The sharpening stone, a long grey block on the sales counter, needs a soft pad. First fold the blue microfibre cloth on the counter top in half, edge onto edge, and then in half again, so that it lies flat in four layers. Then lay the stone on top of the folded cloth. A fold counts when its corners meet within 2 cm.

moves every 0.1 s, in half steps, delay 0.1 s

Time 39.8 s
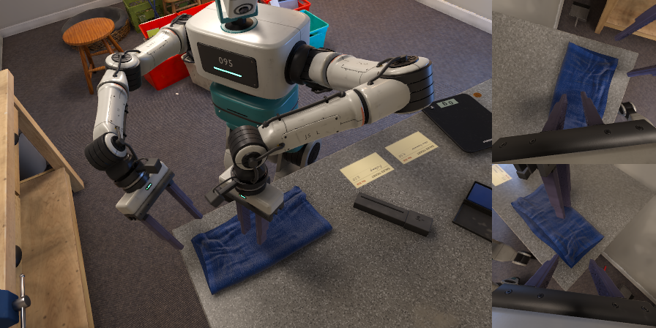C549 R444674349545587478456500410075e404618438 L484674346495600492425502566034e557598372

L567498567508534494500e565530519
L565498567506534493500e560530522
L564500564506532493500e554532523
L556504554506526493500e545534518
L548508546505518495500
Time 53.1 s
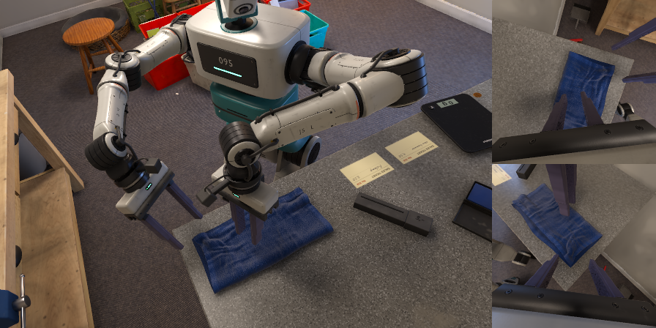C549 R444674349545587478456500410075e404618438 L478669340495599491420502560042e551594372

L434502435494472507500
L446508446492474506500
L461518459495480505500
L475532471e472524488
L486532482e487526486
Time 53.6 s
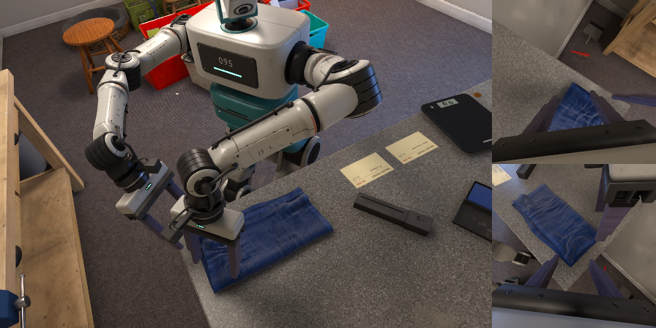C549 R444674349545587478456500410075e404618438 L462671324494599485408500538080e532596369

L496518493e498514493
Le502504499
hold
hold
R508518502503502505500 L504516501500496500500
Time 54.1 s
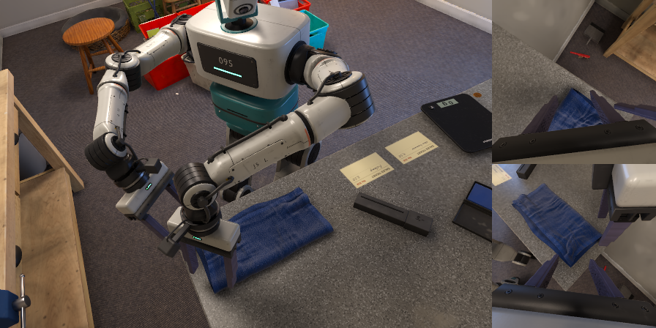C549 R444674349545587478456500410075e404618438 L460675322493599484408500538080e530600367

R515536504507504512500 L508534502500494500500
R518546501507504514500 L508546502500494500500
R517546498504504509500 L506546502
R513540499503502505500 L502540501500498500500
R508530500 L500530500
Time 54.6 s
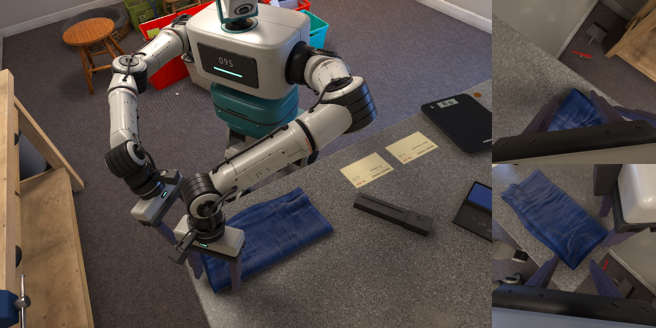C549 R448683349537591481454500411075e408620436 L461684322494599484406500534080e531602366

R504516499 L500516500
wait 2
R500500500
hold
R500502500 L500500500
R502504499 L500502500
R502506499
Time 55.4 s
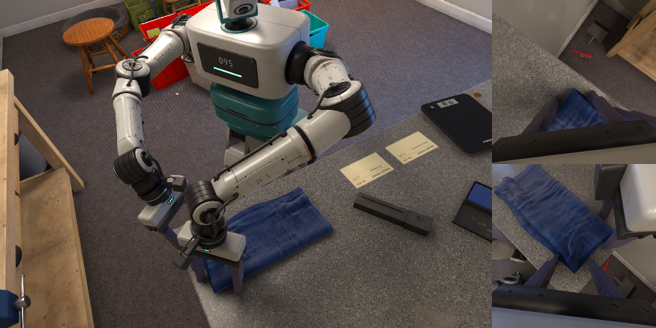C549 R449688349536591481454500411075e410622435 L461688322494598484406500534080e531604366

L501504498
hold
R502504499500500500460 L501502498500500500490
R502504499500500500460 L501502498500500500490
R502504499500500500460 L501504498500500500490
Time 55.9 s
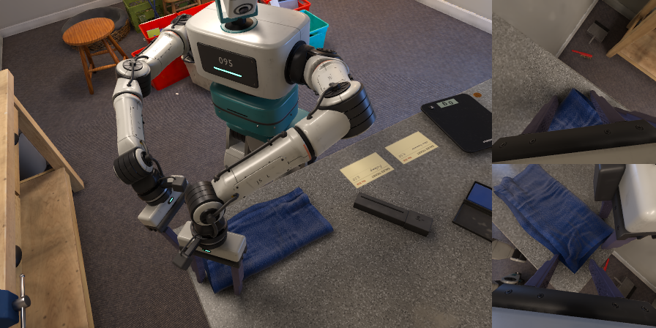C549 R449688349536591481454500411075e410622435 L461688322494598484406500534080e531604365

R502504501500500500460 L498504499500500500490
R500504500500500500490 L498502499500500500490
R499506498500500500490 L498504499500500500490
R499506498500500500490 L498504499500500500490
R500506500500500500490 L500504500500500500490
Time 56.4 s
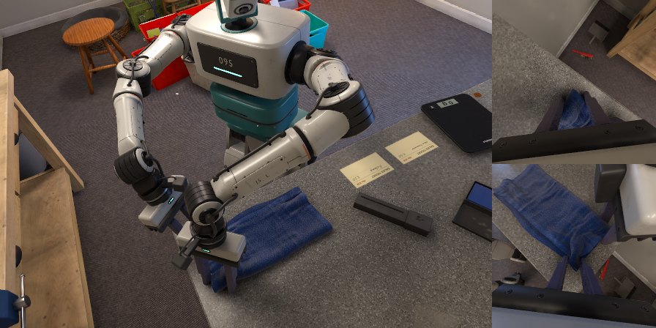C549 R449688349536591481454500411030e410622435 L461688322494598483406500534050e530604366

R500504500500500500490 L501504498500500500490
R499504498500500500490 L501504498500500500490
R499506498500500500490 L501504498500500500490
R499506498500500500490 L501506498500500500490
R499504498 L501506498500500500490
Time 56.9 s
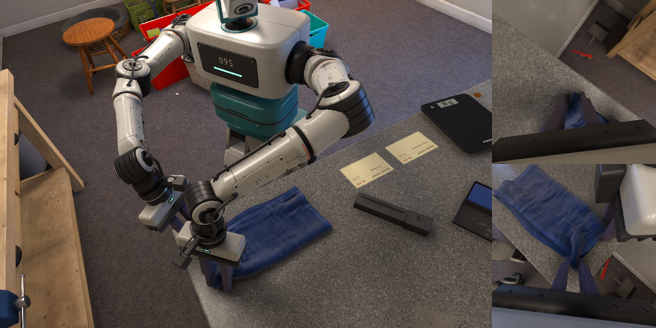C549 R449688349536591481454500411021e410623435 L461688322494598483406500534022e530604366

L501506498502500501490
R501506498499500502494 L501504498500500500490
R501506498500500500494 L501506498500500500494
L501506498500500500494
hold
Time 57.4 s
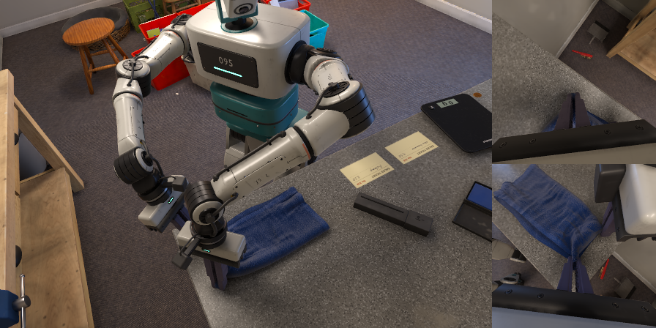C549 R449688349536591481454500411007e410623435 L461688322494598484406500534006e530604365

L501504498
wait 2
R503492497 L501492498
R503476495 L501476498
R502458494 L501456498
R497446497498502501500 L496444499
R491436494487504501500 L491434496499500502500
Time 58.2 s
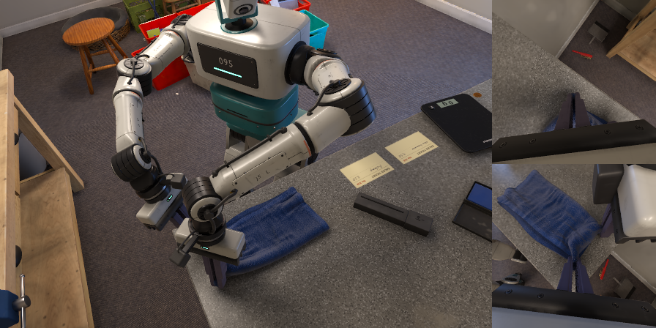C549 R450683348536591481454500411007e412621435 L461683322494598484406500534006e531602366

R484434490478504498500 L483432493501500502500e494498500
R480444491484502498500 L475442491e487528488
R480462491 L478464490500500500500e485540486
R487482493 L490484491e492528492
R497494497
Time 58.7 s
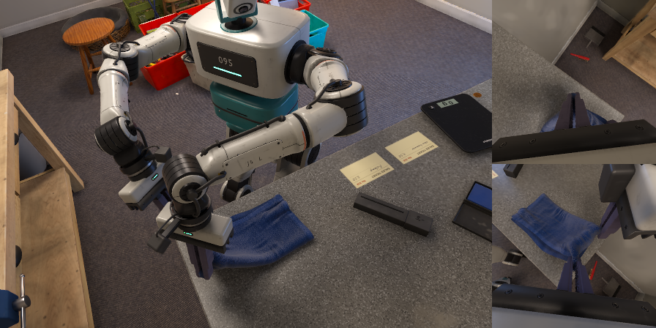C549 R446668346536588470452490413007e405612439 L457668320493598484406499534006e528604365

hold
hold
hold
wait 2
R498502499
hold
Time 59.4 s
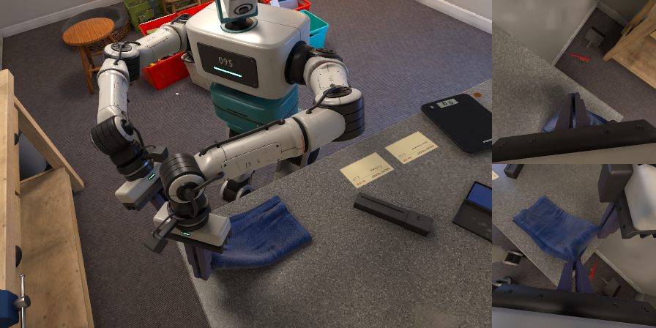C549 R445667346536588470452491413007e405612439 L456667320493598484406499534006e528606365

hold
hold
R521490506497500503500 L521488506501498504500e528484503
R544478512496500507500 L544478514502498507500e560476508
R559468518496500509500 L565470521502498509500e581474513
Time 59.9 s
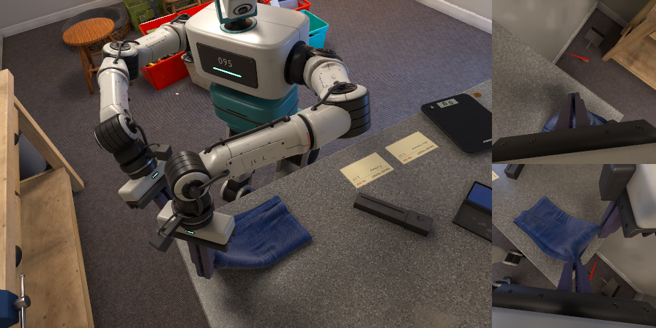C549 R448666346535589470452489413007e405611439 L459665320491598484406497533006e531604365

R565470521495498511500 L572470523504498509500e590480518
R567478522495498511500 L574476526505496512500e595488523
R570488525493498511500 L577488529505496512500e599500526
R569508529488500507500 L575510530505498514500
R567528530482502504500 L566530532507502514500
